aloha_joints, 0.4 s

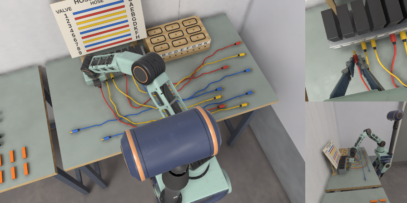R joints -15 47 23 84 -36 44 54, 593 288 65, 25 0 -97, 0 -100 0, 14. Torso joints 381. Base. Camera -208 216 1295, 44 -12 -89, -32 -95 -3
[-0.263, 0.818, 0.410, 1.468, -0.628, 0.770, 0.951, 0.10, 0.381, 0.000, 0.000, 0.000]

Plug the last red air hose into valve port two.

[-0.265, 0.846, 0.401, 1.451, -0.642, 0.753, 0.955, 0.00, 0.381, 0.000, 0.000, 0.000]
